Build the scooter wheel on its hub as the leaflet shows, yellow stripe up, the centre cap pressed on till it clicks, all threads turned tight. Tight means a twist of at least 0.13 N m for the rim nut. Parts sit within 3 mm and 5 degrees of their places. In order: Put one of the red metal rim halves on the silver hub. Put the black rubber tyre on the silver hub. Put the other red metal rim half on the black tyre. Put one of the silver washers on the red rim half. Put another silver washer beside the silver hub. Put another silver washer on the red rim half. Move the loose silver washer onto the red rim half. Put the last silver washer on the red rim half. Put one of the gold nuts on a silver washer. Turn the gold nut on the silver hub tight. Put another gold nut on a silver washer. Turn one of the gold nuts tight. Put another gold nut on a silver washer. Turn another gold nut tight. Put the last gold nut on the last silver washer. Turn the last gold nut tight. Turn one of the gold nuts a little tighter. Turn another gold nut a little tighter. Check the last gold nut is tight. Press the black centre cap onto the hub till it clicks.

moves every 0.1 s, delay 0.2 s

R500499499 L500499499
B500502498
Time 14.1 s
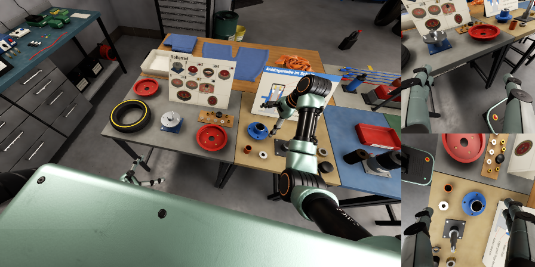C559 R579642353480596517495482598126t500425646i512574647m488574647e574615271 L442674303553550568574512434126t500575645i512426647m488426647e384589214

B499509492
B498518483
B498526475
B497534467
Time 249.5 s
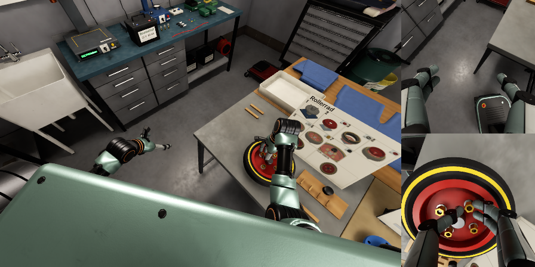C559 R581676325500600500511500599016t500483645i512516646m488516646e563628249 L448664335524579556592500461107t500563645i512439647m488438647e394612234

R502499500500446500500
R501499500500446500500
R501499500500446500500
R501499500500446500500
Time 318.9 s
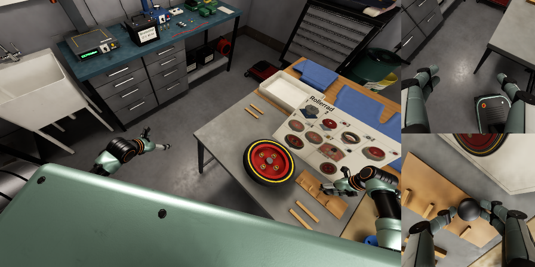C559 R659695285500600500599500484041t500471645i512529646m488528646e615610224 L448664335524579556592500461107t500563645i512439647m488438647e394612234

R493481502500498500500t500499500i500496500m500501500
R481471507t500506498i500496499m500495499
R469464514500499500500t500520493i500486496m500485496
R460467517500499500500t500532486i500478492m500476492
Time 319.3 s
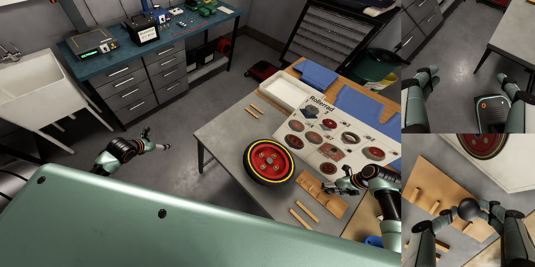C559 R657690286500600500599500485037t500473646i512526647m488527647e616609222 L448664335524579556592500461107t500563645i512439647m488438647e393612234

R455473520500498501500t500533484i500474491m500474490
R453478522500498501500t500533484i500473490m500473490
R452481522m500472489
R452485522500499500500t500531485
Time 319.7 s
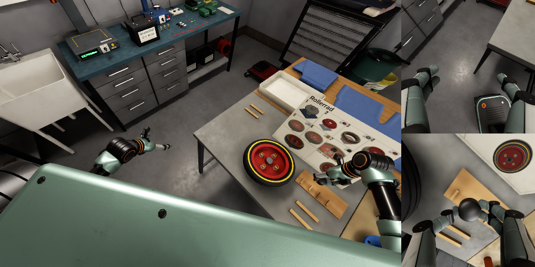C559 R639677294500600500599500487032t500477644i512525646m488525646e616609218 L448664335524579556592500461107t500563645i512439647m488438647e394612234

R450488522500498500500
R449490522
R448492523500499501500
R450495523500498500500
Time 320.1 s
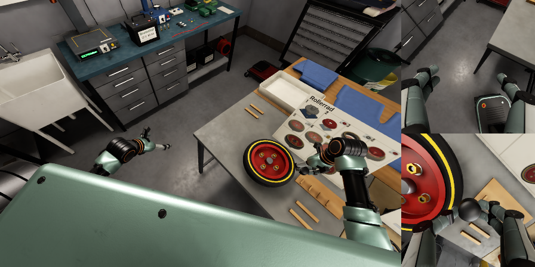C559 R618671304500600500599500489031t500477644i512525646m488525646e604619225 L448664335524579556592500461107t500563645i512439647m488438647e394612234

R450498523
R457502519
R467505514
R480508508500499501500
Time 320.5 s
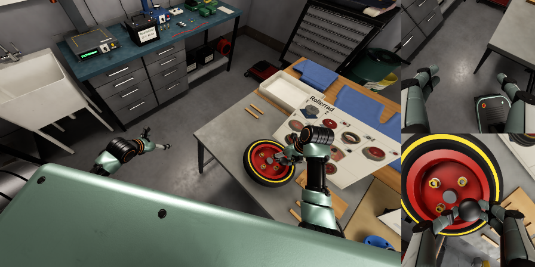C559 R596669314500600500600500491031t500477644i512525646m488525646e583628237 L448664335524579556592500461107t500563645i512439647m488438647e394612234

R490509504
R497506501500500500500
R499502499
R500500499
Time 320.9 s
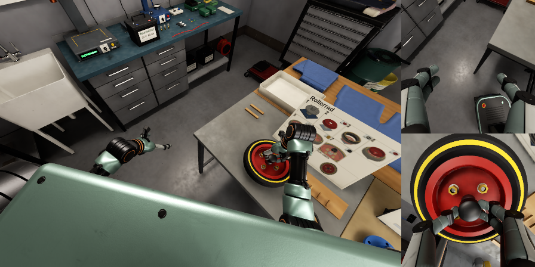C559 R588673318500600500600500492031t500477644i512525646m488525646e572629241 L448664335524579556592500461107t500563645i512439647m488438647e394612234

hold
hold
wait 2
R502499499
R502499498
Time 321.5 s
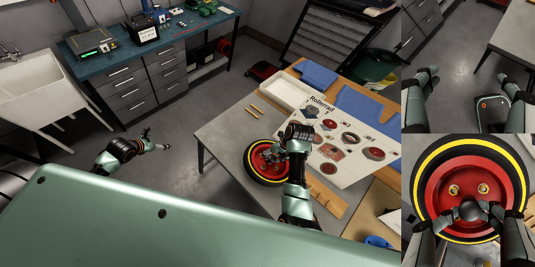C559 R588673318500600500600500492031t500477644i512525646m488525646e571629242 L448664335524579556592500461107t500563645i512439647m488438647e394612234

hold
hold
hold
R499502499500500498500
R498505500500500497500
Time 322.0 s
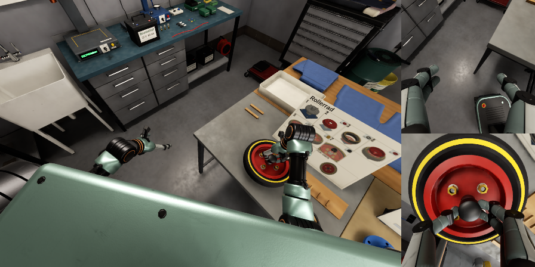C559 R588673318500600500600500492031t500477644i512525646m488525646e571629241 L448664335524579556592500461107t500563645i512439647m488438647e394612234

R498505500
R499504499500500499500
R500504499
R501505499
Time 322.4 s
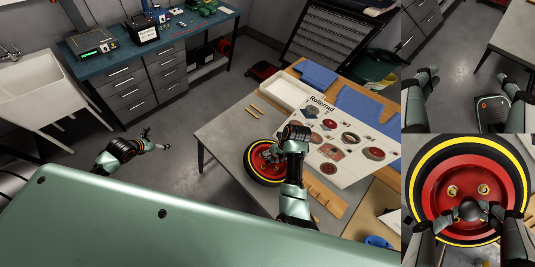C559 R588675318503600500600497491031t500477644i512525646m488525646e569630241 L448664335524579556592500461107t500563645i512439647m488438647e394612234

R501505498
R501506498
R500507499
R500507499
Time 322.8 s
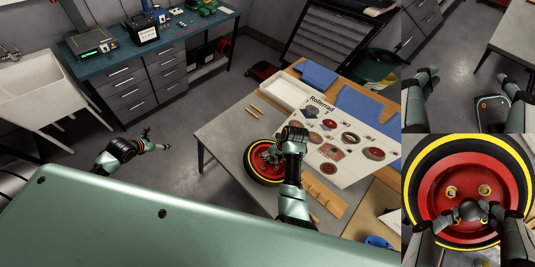C559 R588678318503600499600497492031t500477644i512525646m488525646e568630241 L448664335524579556592500461107t500563645i512439647m488438647e394612234

R500507499
R500509499
R501509499
R501507499
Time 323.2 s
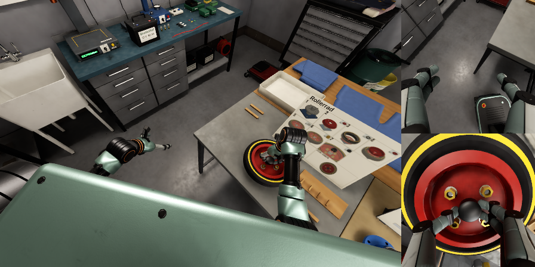C559 R588680318504600500600496491031t500477644i512525646m488525646e569630242 L448664335524579556592500461107t500563645i512439647m488438647e394612234

R501504499t500532484m500473490
R501501499
R501498499
R501495499
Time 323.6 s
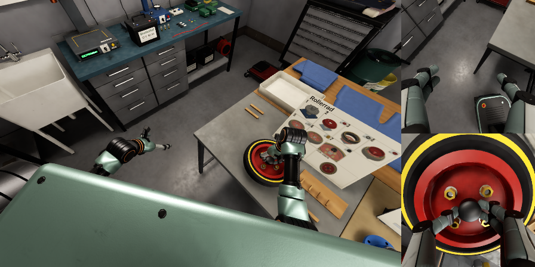C559 R588680318504600500600496492031t500477644i512525646m488525646e569630241 L448664335524579556592500461107t500563645i512439647m488438647e394612234

hold
hold
hold
R500497499t500525489i500480493m500479493
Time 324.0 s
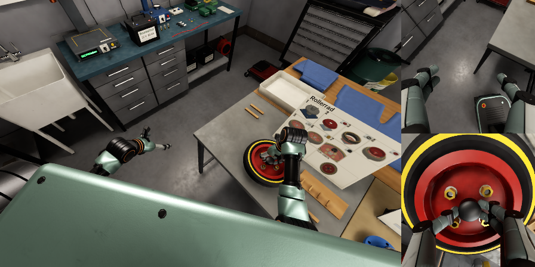C559 R588679317503600499600497491031t500477644i512525646m488525646e568630240 L448664335524579556592500461107t500563645i512439647m488438647e394612233

R500498499t500509497i500493498m500493498
Rt500499500i500501500m500501500
R500496499t500498500i500502500m500502500
R500487499t500497500i500503500m500503500
R502476499t500497500i500503500m500504500
R508464496t500490500i500508500m500508500
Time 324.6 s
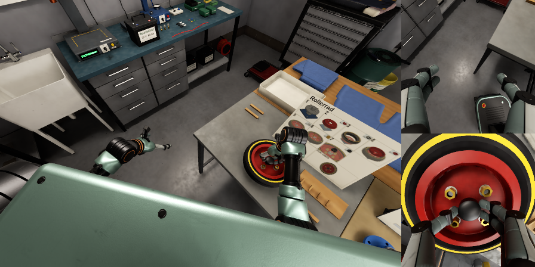C559 R588679318503600500600497491037t500474645i512528646m488528646e568630241 L448664335524579556592500461107t500563645i512439647m488438647e394611234

R518458491501500499500i500506500m500507500
R534464485506500495500t500493501i500505500
R546478479511500491500m500502500
R551485476513499490500
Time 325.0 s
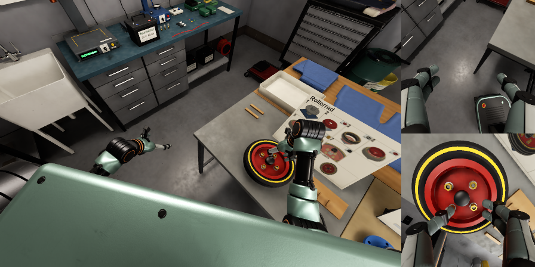C559 R594663316505600502599495491052t500465645i512534646m488534646e574629241 L448664335524579556592500461107t500563645i512439647m488438647e394612233

R551488476513499490500
R546491479512500490500
R542493482511500491500
R535496485508500493500
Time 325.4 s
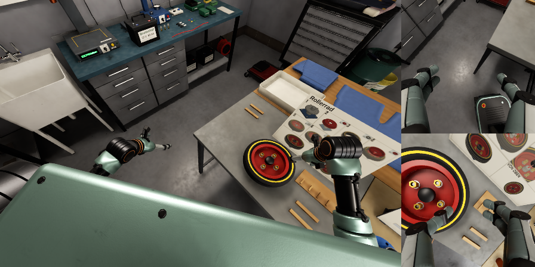C559 R616656307521596521598481490055t500463646i512535646m488535646e598622221 L448664335524579556592500461107t500563645i512439647m488438647e393611234

R526500489505500496500
R517502493
R508502496
hold
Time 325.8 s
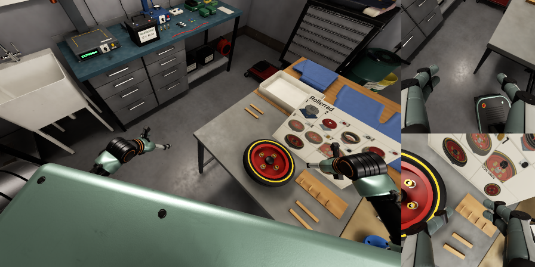C559 R630656302528591531596474488055t500464646i512535646m488535646e619603205 L448664335524579556592500461107t500563645i512439647m488438647e394612234

hold
hold
hold
hold
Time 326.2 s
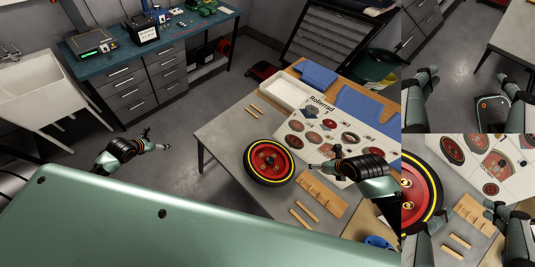C559 R631656301528591531596474487055t500464646i512535646m488535646e621600204 L448664335524579556592500461107t500563645i512439647m488438647e394612234

hold
R499499499
hold
hold
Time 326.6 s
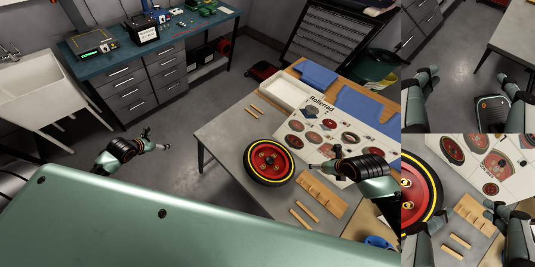C559 R631656301528591531596474488055t500464646i512535646m488535646e621600204 L448664335524579556592500461107t500563645i512439647m488438647e394612234

hold
hold
hold
hold
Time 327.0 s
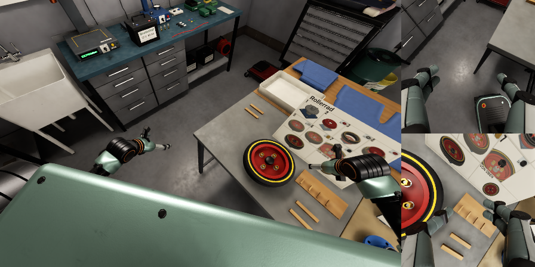C559 R631656301528591531596474488055t500464646i512535646m488535646e621600204 L448664335524579556592500461107t500563645i512439647m488438647e394612234

done
